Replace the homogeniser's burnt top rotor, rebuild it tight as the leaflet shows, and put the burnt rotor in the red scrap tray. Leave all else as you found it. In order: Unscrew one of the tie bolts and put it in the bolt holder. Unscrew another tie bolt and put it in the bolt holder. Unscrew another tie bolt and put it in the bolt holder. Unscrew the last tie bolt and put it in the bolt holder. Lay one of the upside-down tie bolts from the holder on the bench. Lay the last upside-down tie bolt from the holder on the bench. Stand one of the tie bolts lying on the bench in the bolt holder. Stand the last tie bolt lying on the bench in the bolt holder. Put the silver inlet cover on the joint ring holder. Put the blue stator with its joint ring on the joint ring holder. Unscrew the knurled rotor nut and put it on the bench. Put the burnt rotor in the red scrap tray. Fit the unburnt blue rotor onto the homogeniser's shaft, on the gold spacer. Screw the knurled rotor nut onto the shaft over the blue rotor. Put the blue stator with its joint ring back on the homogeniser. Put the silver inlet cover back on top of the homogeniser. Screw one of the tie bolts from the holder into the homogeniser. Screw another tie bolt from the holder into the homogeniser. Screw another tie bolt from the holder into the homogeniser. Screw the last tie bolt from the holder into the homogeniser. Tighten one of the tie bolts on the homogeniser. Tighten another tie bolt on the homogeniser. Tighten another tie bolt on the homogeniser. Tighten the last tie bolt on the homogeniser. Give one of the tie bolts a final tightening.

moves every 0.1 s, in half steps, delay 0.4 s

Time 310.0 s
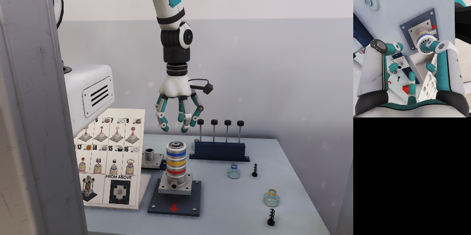C518 R500566437500600501401500490073t500455647i543486646m526536646r474536647l458486646e471414399

R501556498
R499530497
R499508497
hold
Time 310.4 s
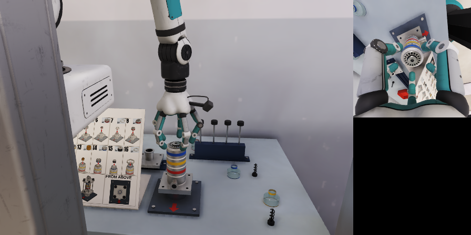C518 R500577431500600500401500490073t500455647i543486646m526536646r474536647l458486646e476417401

hold
hold
hold
hold
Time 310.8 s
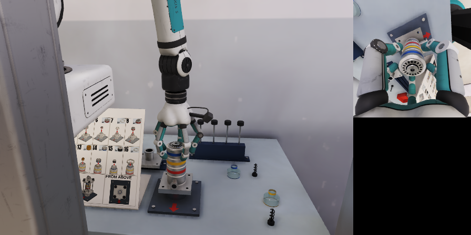C518 R500582431500600500401500490073t500455647i543486646m526536646r474536647l458486646e480423406

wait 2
Rt500501500i499500500m500499500r501499500l501500500
Rt500505500i496501500m498497500r503496500l504502500
Rt500508500i493502500m495494500r505493500l507503500
Rt500510500i490503500m494492500r506492500l509503500
Rt500505500i494502500m496495500r503496500l504501500
Rt500505500i495502500m497496500r503496500l504501500
Rt500502499i497501499m498498499r502497499l503501499
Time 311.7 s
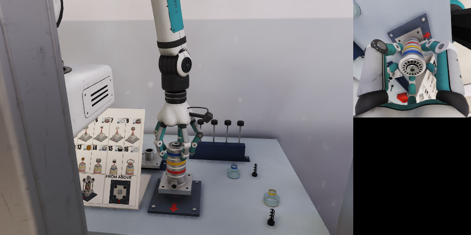C518 R500582431500600500401500490068t500458647i541487646m525535646r475534647l460487646e480423406

Rt500510496i486505495m491488495r510487494l514505495
Rt500518492i476508488m485479488r516478487l524508489
Rt500521490i472509485m483476485r518475484l527509486
hold
R499482497i473510486m484477486r517476485
